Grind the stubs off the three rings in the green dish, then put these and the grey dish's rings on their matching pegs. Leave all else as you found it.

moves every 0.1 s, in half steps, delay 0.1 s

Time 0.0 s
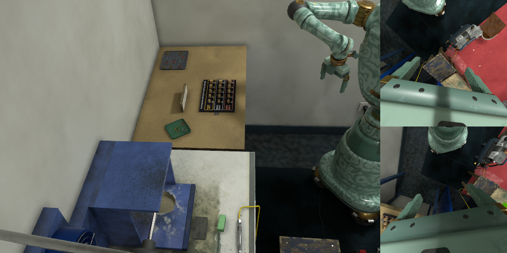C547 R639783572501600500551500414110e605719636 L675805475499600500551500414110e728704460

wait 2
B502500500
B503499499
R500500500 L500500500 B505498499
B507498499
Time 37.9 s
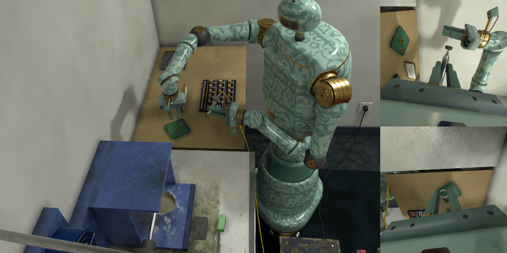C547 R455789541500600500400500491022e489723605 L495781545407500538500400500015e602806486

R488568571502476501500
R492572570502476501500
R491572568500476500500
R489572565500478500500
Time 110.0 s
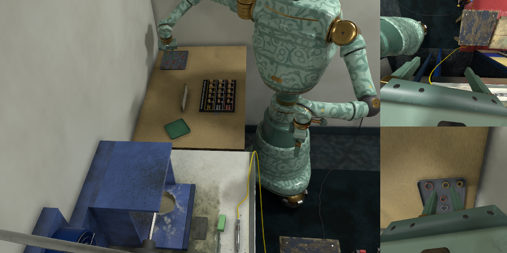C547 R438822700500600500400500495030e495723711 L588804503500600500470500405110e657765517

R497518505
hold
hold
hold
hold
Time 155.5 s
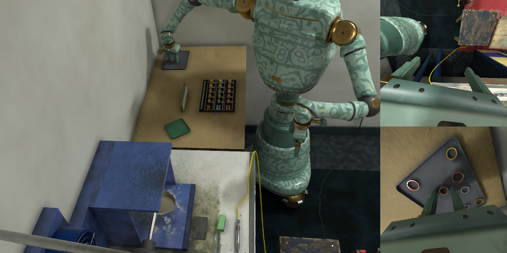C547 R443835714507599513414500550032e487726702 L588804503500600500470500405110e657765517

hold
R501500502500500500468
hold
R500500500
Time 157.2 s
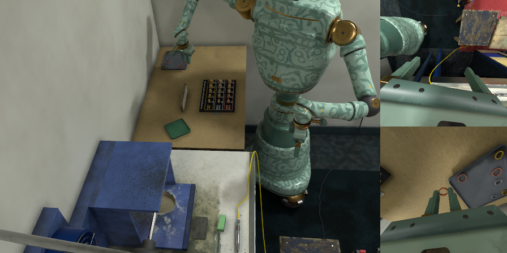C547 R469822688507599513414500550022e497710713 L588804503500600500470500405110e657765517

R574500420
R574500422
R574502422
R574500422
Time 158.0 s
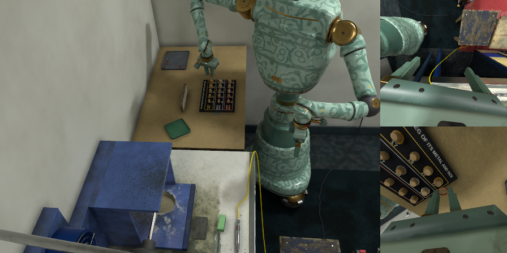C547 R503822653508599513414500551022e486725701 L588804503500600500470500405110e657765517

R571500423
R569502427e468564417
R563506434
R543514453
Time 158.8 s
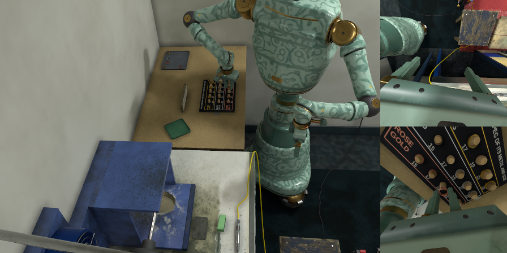C547 R524826631508599513414500551022e479743678 L588804503500600500470500405110e657765517

hold
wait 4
R500508500
R500518500
R500522500
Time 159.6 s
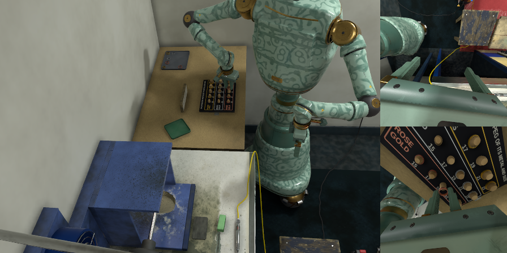C547 R524827631508599513414500551022e479744678 L588804503500600500470500405110e657765517

R500520500
R500520500
R500516500500500500510
R501510502500500500507
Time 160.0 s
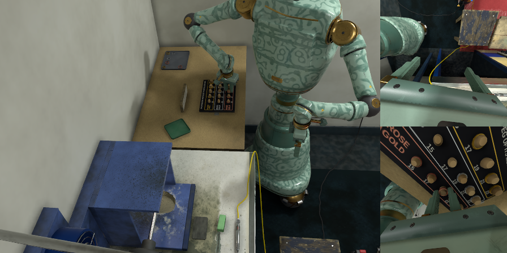C547 R524832631508599513414500551022e480746677 L588804503500600500470500405110e657765517

hold
hold
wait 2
R500496500
R500480500
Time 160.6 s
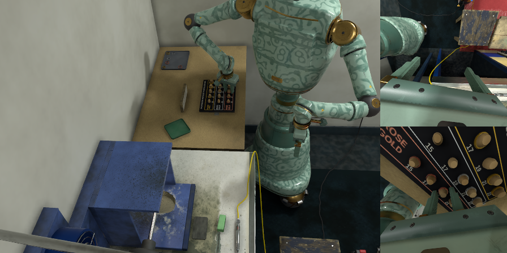C547 R524833632508599513414500551029e480747677 L588804503500600500470500405110e657765517

R497462503
R485446517502500501500
R469440531502500499500
R452460551505500497500
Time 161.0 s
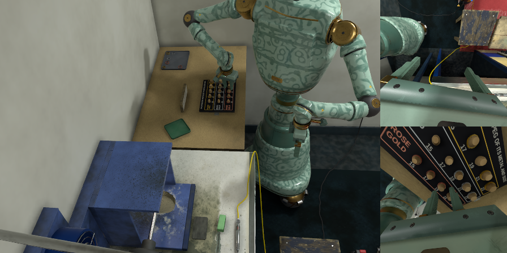C547 R522823634508599513414500551029e479738684 L588804503500600500470500405110e657765517

R435486568505498497503
R427498574504498499500
R425500576504500499500
R427500576505500497500
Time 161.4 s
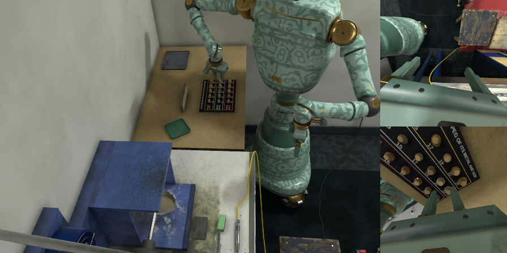C547 R507820648510598516414500551032e485725700 L588804503500600500470500405110e657765517

R427498576505498497500
R427498574504498499500
R428498572504498499504
R427500574505498497500e523482524
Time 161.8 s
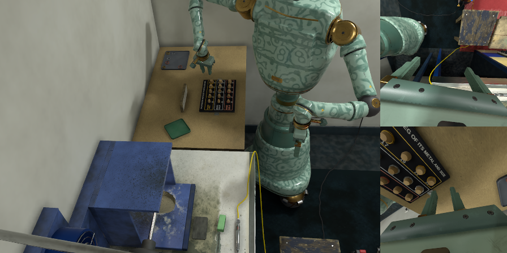C547 R490820664511598519413500550032e492716708 L588804503500600500470500405110e657765517

R427500574
R427498574504500499500
R427498574504500499500
R427498574505498497500
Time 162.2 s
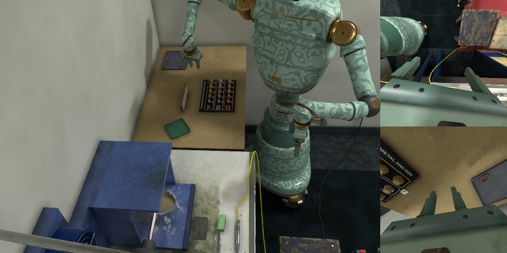C547 R473820680513597522413500549036e495714711 L588804503500600500470500405110e657765517

R430500573505498497500
R433502567504498499500
R441506559504498499500
R458514543
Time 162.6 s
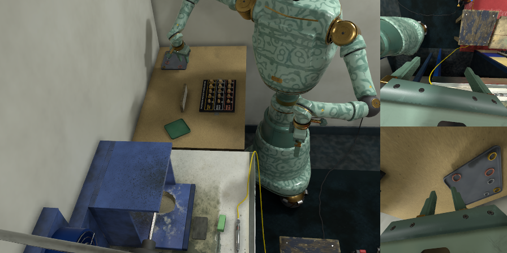C547 R458820696514596525413501549036e492716709 L588804503500600500470500405110e657765517

R477520525
R491514510
R497504503502500501500
R500500500
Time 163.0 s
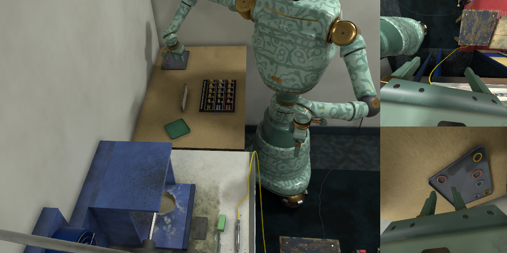C547 R453824700515596525412501548036e491718707 L588804503500600500470500405110e657765517

hold
hold
hold
hold
R502514499500494500500
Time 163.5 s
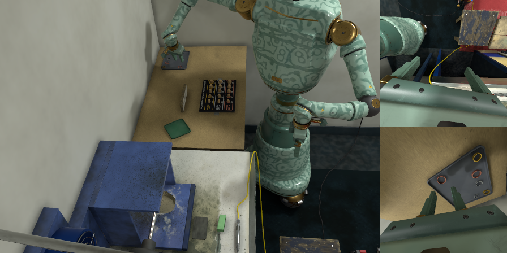C547 R453824700515595526412500548036e491718707 L588804503500600500470500405110e657765517

R502530499500490500500
R502536499500492500500
R502536499500494500500
R501532498
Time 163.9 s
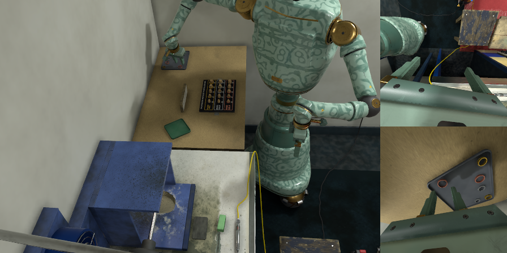C547 R453830700513595527410500543036e488722704 L588804503500600500470500405110e657765517

R500526500
R499514502
R500504500
hold
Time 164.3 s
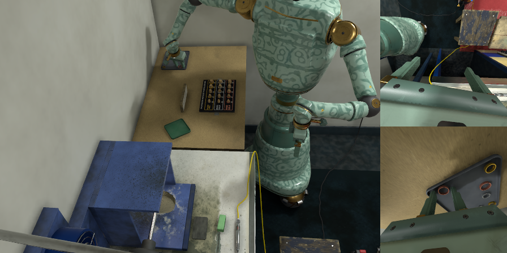C547 R453835700513595527410500543036e487724702 L588804503500600500470500405110e657765517

hold
R500498500500500500464
hold
hold
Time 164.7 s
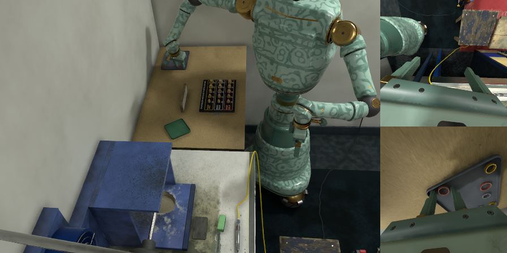C547 R453835700513595527410500543028e487724702 L588804503500600500470500405110e657765517

hold
R502496501
R502482501
R505464497
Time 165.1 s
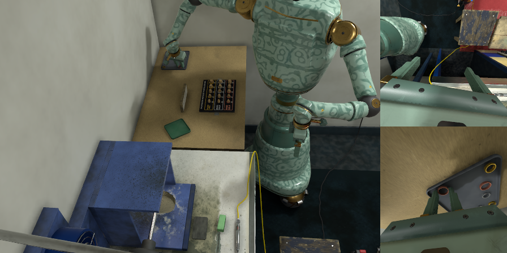C547 R453833700513595527410500543025e488723703 L588804503500600500470500405110e657765517

R520446487
R540440475
R562460460500502500500e527472530
R578486448e520486520
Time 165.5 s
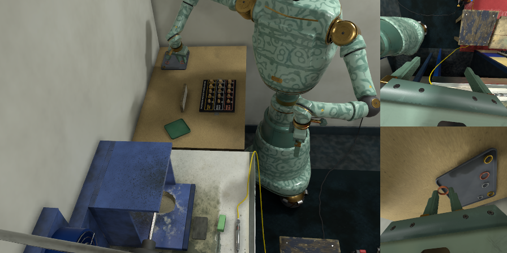C547 R459823696512595527410500543025e492716708 L588804503500600500470500405110e657765517

R585498443e512492511
R589500443
R587500442498502499500
R587500442
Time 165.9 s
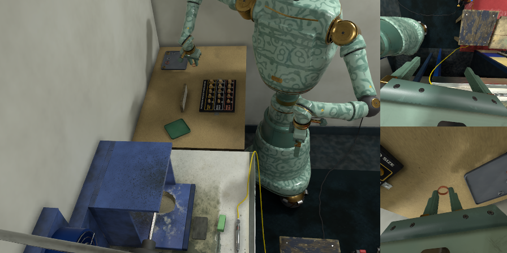C547 R478822684513595527410500543025e495714711 L588804503500600500470500405110e657765517

R585500443500502500500
R585500443
R585500443
R585500442499502498500
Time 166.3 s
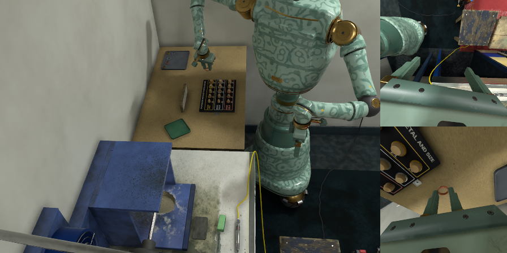C547 R498822671513595527410499544025e492717708 L588804503500600500470500405110e657765517

R587500442
R585500443500502500500
R580502448500502500500
R570506452
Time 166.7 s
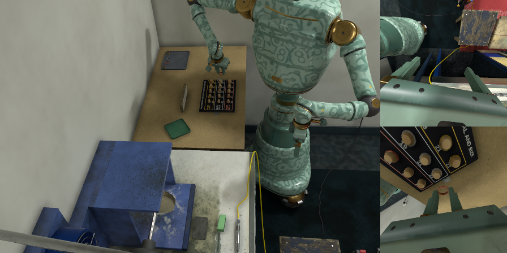C547 R519822657513595527411500545025e484730697 L588804503500600500470500405110e657765517

R550514467e480546449
R530520481
R513514491498502499500
hold
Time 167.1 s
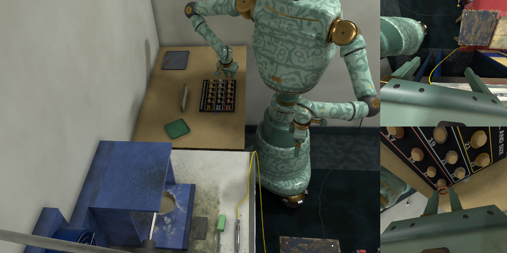C547 R527826652514595526411500546025e481737689 L588804503500600500470500405110e657765517

R500500500500500500500
hold
hold
hold
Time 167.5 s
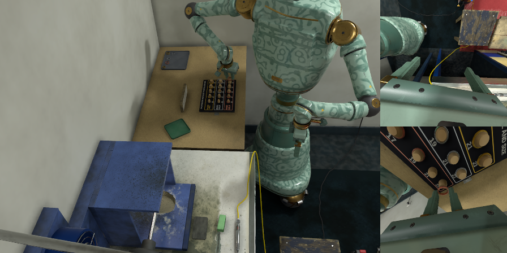C547 R527826652514595526411500546025e481737689 L588804503500600500470500405110e657765517

hold
R499508502
R500516500
R500520500
R498520499
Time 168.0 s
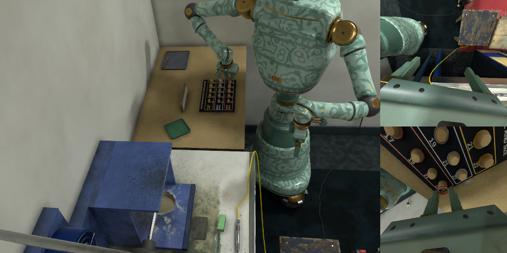C547 R527828652514595526411500546025e481739688 L588804503500600500470500405110e657765517

R500518500
R502518501500500500510
R501510502500500500505
hold
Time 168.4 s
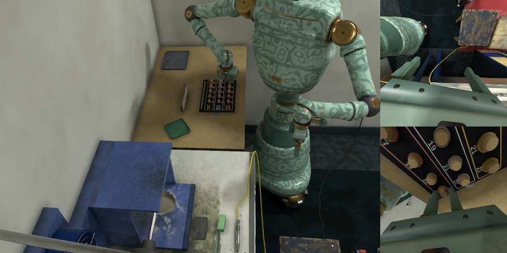C547 R527832652514596526411500546027e481741687 L588804503500600500470500405110e657765517

hold
hold
hold
R500496500
R500482500
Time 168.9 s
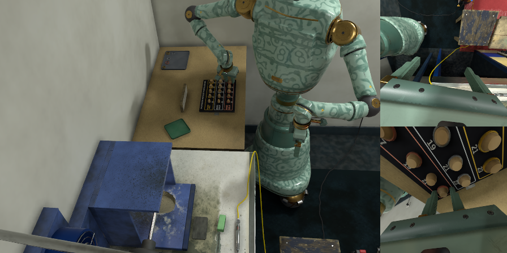C547 R527832653514595526411500546030e481741687 L588804503500600500470500405110e657765517

R498464501
R483448510498498501500
R462444521496494501500
R435464529494492500500
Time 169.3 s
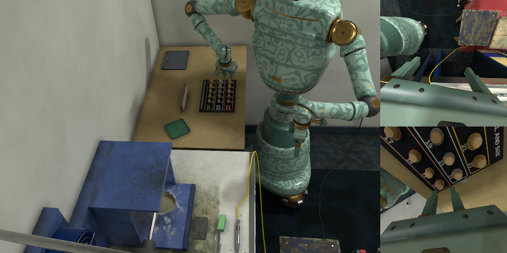C547 R522822655513596525410501544030e483731695 L588804503500600500470500405110e657765517

R414488536494492500500
R404498537493492502500
R404500535493492502500
R404500537493492502500
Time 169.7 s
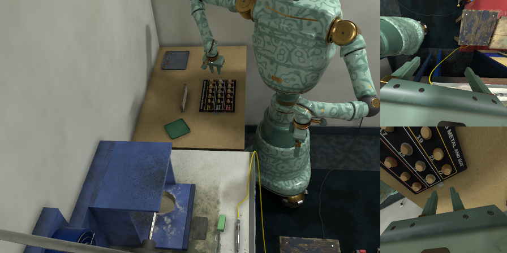C547 R502821662511597520408502539030e490719706 L588804503500600500470500405110e657765517

R404498537493492502500
R405498539495490503500e519482522
R407500542495490503500e516490517
R413500548493492502500
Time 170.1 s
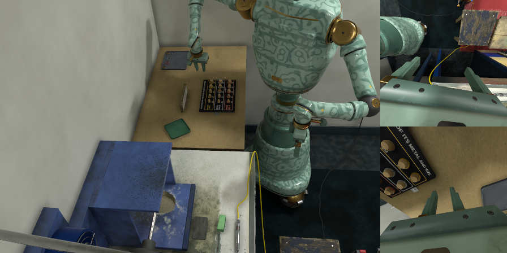C547 R483820669508598516406503533030e493715710 L588804503500600500470500405110e657765517

R418500555493492502500
R421500566493490502500
R428500572493490502500
R437498577493492502500
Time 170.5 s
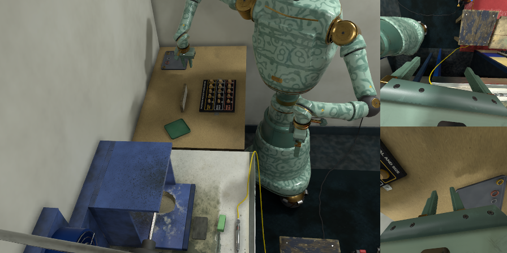C547 R462821684506599510403503526030e496713712 L588804503500600500470500405110e657765517

R440498581495492505500
R444500582495490505500e505506505
R444500582493490502500e501514502
R444500582493492502500
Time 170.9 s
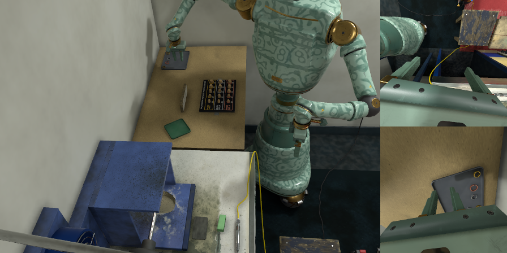C547 R449821702503600506402502520030e497714713 L588804503500600500470500405110e657765517

R445502583493492502500
R449504578495492503500
R454508567495492503500
R466514545
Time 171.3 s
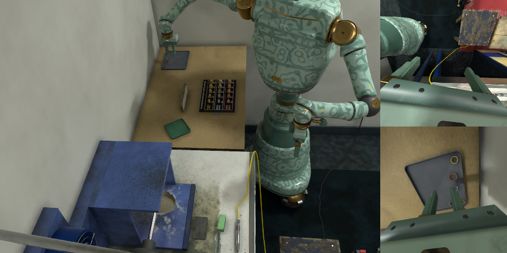C547 R437822718501600501401501514030e492720708 L588804503500600500470500405110e657765517

R475518525498496501500
R487514511499498502500
hold
hold
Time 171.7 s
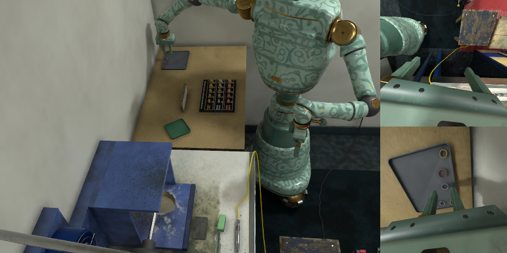C547 R433824721500600500401500512030e488725703 L588804503500600500470500405110e657765517

hold
hold
hold
hold
R499512504511498499500
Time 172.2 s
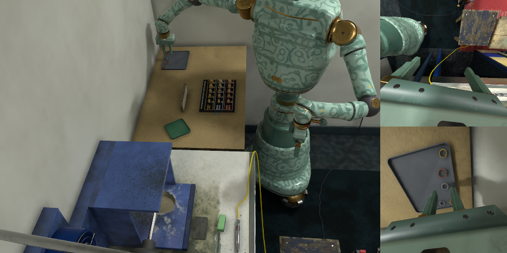C547 R433824721500600500401500512030e488725703 L588804503500600500470500405110e657765517

R498524508519496499500
R496534507519496499500
R498538506517498498500
R499534504
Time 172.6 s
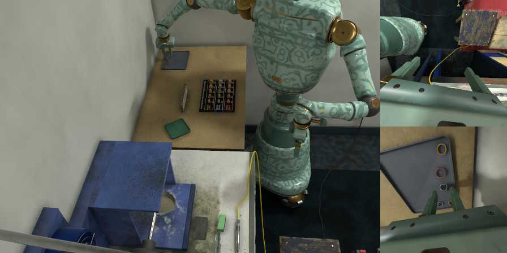C547 R433831723501599514400500510030e485730698 L588804503500600500470500405110e657765517

R499526502
R499514502
R500504500
hold
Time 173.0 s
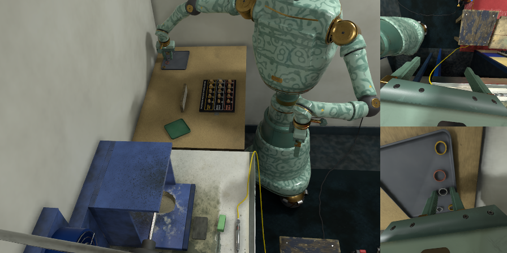C547 R433835723501599515400500510030e484734695 L588804503500600500470500405110e657765517

hold
hold
R502500501500500500469
hold
R500498500
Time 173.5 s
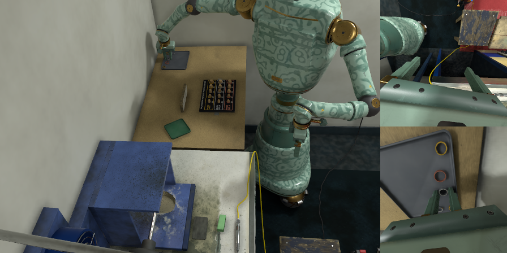C547 R433835723501599515400500510020e484734695 L588804503500600500470500405110e657765517

hold
R500490500
R502472501
R511452488
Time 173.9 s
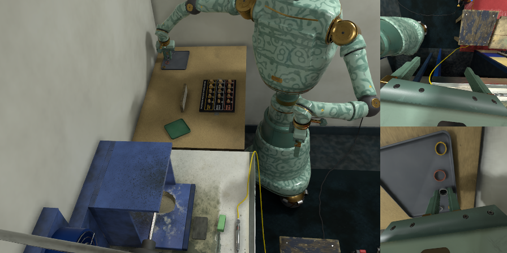C547 R433832723501599515400500510020e484730697 L588804503500600500470500405110e657765517

R526438472501500498500
R540448450e546442562 Le498500499
R551470431500498500500e538454543
R559490416e528468528
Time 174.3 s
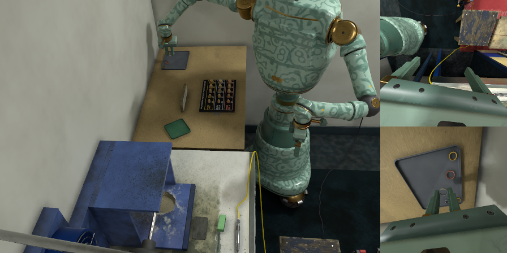C547 R441822713501599515400500510020e493718710 L588804503500600500470500405110e657765517

R562498411500500500500
R565500416
R567500416
R565502416
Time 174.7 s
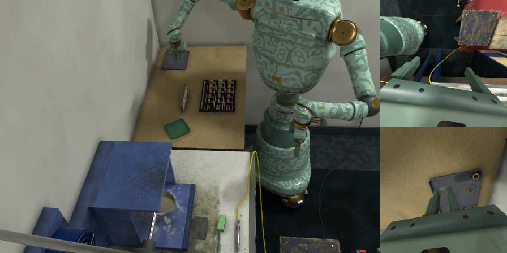C547 R455822694501599515400500510020e496714712 L588804503500600500470500405110e657765517

R564502413500500500500
R563500415
R565500416
R563502415
